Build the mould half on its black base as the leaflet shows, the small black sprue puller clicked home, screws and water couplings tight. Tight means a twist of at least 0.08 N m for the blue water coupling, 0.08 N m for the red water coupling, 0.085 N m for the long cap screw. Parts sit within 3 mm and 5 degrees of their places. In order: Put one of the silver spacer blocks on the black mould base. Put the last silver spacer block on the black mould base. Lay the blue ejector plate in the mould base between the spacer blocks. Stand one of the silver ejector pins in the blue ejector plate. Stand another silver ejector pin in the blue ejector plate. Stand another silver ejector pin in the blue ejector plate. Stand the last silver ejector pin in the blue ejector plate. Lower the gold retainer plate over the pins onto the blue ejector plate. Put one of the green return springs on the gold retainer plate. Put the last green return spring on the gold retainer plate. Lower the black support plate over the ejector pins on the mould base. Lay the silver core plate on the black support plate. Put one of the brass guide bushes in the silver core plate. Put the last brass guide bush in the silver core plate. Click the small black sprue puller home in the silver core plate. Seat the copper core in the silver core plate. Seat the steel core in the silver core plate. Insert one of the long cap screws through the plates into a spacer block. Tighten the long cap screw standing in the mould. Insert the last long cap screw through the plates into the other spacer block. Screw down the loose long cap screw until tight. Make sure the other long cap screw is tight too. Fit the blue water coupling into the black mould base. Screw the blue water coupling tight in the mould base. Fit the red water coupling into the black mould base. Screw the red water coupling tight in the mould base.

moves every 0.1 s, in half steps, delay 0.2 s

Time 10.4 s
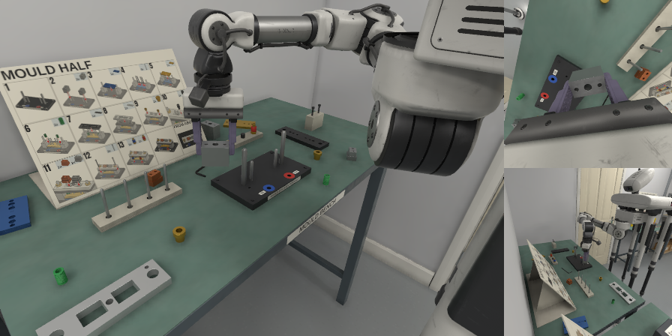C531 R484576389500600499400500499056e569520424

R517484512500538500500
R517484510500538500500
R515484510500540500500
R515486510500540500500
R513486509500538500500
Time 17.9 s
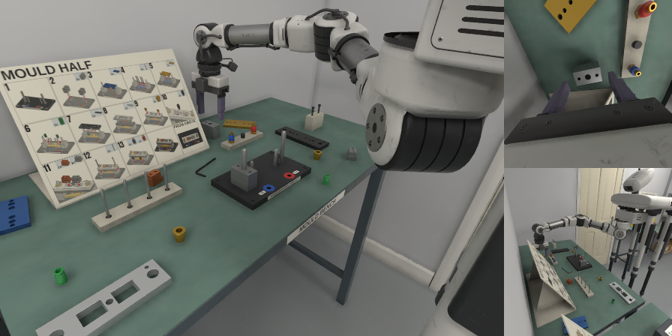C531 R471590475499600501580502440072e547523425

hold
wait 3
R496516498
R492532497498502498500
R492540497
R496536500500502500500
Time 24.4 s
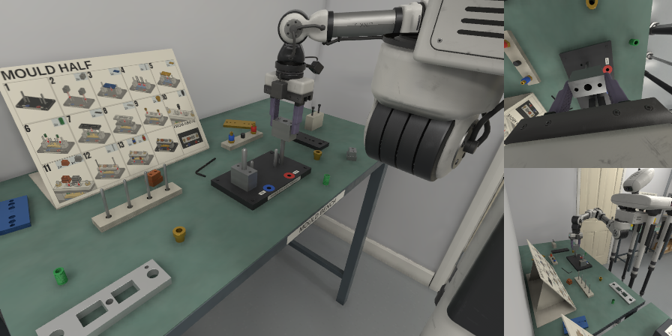C531 R523578426499600501572501431056e611513402

R500544498
R500544498
R500538500
R500534500
R500524500
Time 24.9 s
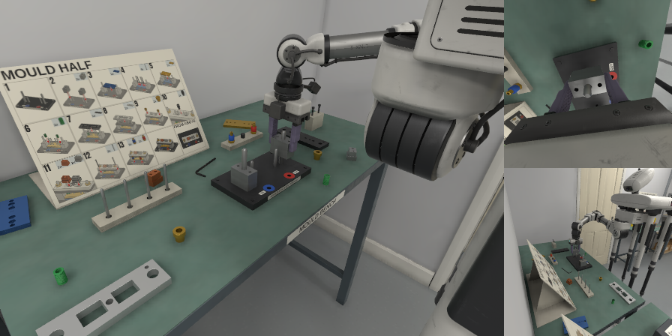C531 R523590426499600501572502431056e612519404

R502514500
R502504500
hold
hold
hold
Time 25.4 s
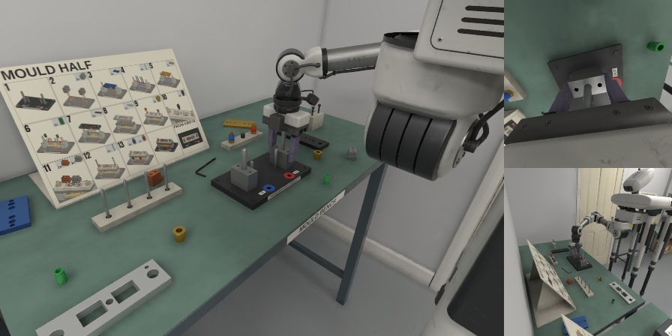C531 R523597426499600501572502431056e611522405

hold
hold
R502496498
hold
hold
R502500498500500500510
R502500498500500500509
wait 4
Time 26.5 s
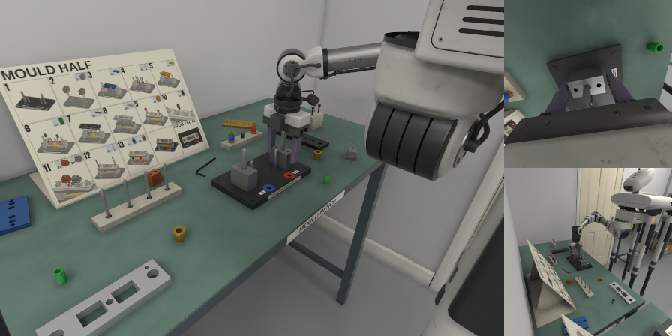C531 R524597426499600501572502431065e612522405

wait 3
R500476498500500500507
R498452496
R473440485500498500500
R442444474500488500500
R427462470500452500500
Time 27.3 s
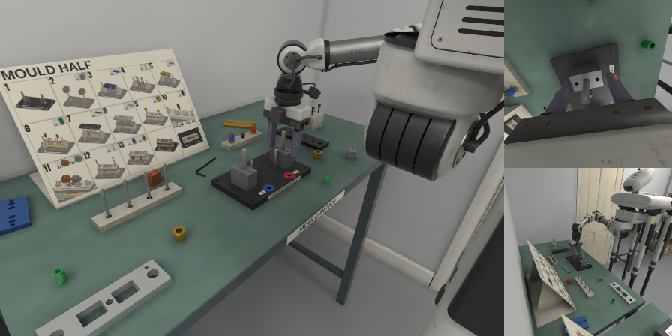C531 R522589424499600501572502431065e611518404

R429480471500414500500
R423490466500396500500e433520547
R412494461500394500500
R400496457500396500500
R396498455500398500500
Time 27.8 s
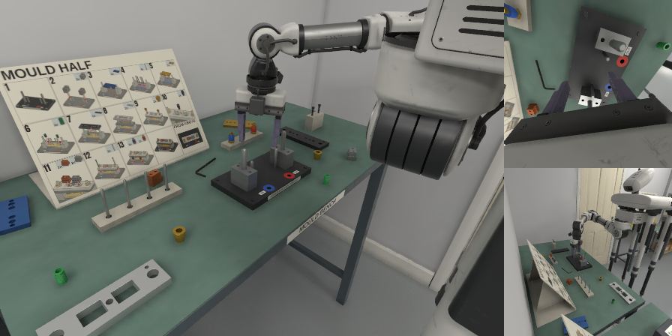C531 R505583417498600501599502484072e598518413

R394498455502402502500
R396498453502402502500
R396498453500402500500
R394498455500402500500
R394500455500402500500
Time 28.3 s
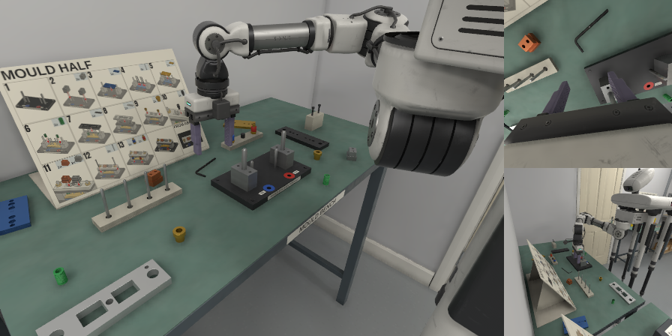C531 R475582403498600500568501573072e565521425

R394498455500402502500
R394498455500402502500
R394498455502400502500
R396498453502398502500
R396498455502396502500
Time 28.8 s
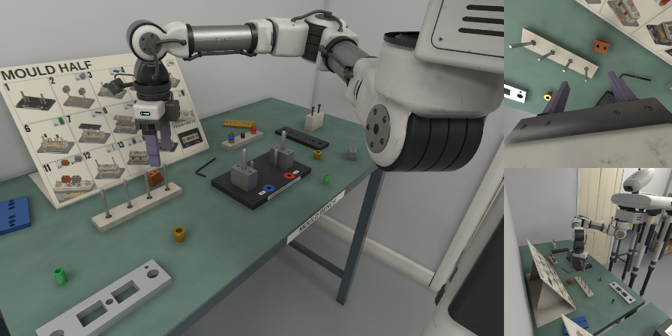C531 R448582391499600499487500599072e534525423

R398500457500394500500
R402502458500394500500
R408504460500392502500
R413506463502392502500
R419508467502392502500
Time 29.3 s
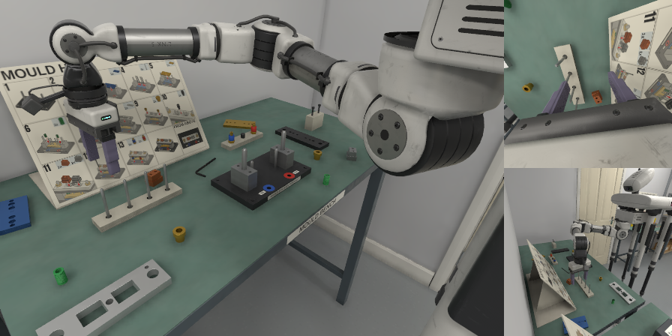C531 R425582381500600499418500557072e512527416

R423510468502390502500
R427512470500388502500
R427516470500392502500
R419526467502428502500
R411536463502470502500
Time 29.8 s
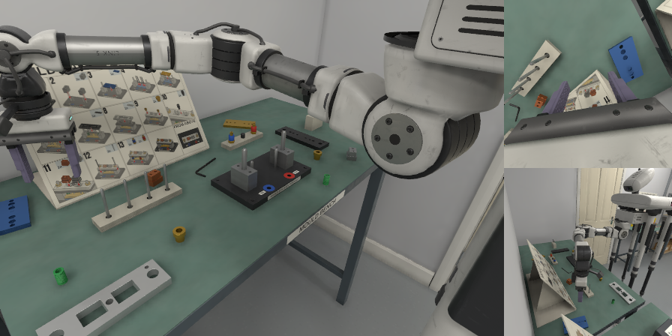C531 R405585372500600499407499463072e493530402

R421548466
R438556476
R463550488
R484536494
R496520500
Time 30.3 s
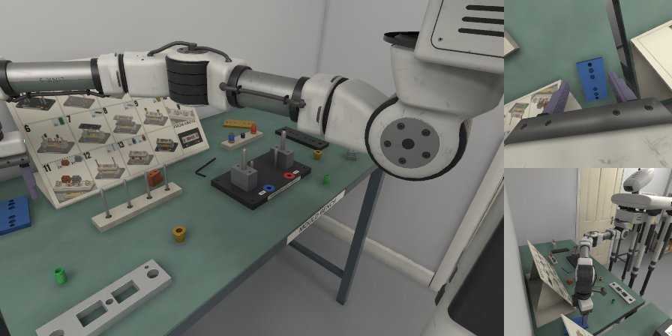C531 R387596364500600499418499443072e477536383

hold
R500502502
hold
hold
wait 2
R500516504498500498500
